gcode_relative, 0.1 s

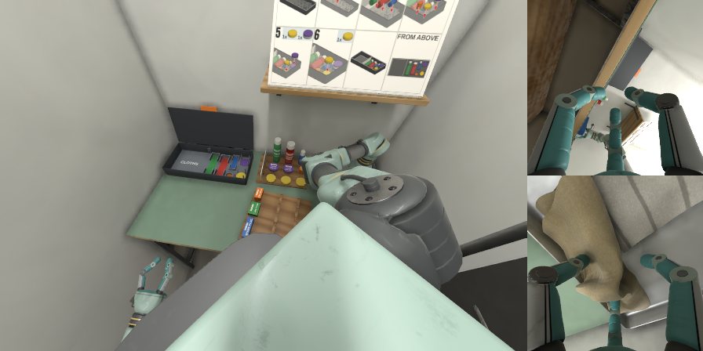R 180 -693 837, 0 0 -100, -37 -93 0, 82, tips 0 -49 147, 43 24 147, -42 24 146. L 439 111 812, 66 -75 0, 66 58 49, 33, tips 0 25 147, 21 -12 147, -22 -12 147. Base. Head -42 52. Camera 79 -51 1539, 46 -41 -79, -67 -74 0

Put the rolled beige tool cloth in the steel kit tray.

T1 G91 G1 X0.9 Y-0.6 Z-0.3 A0.0 B0.0 C0.0 S90.7
T1 M100 (thumb) 0.0 -1.0 -0.1
T1 M100 (middle) -1.8 0.1 0.1
T2 G91 G1 X0.0 Y0.0 Z0.0 A0.0 B0.0 C0.0 S33.5
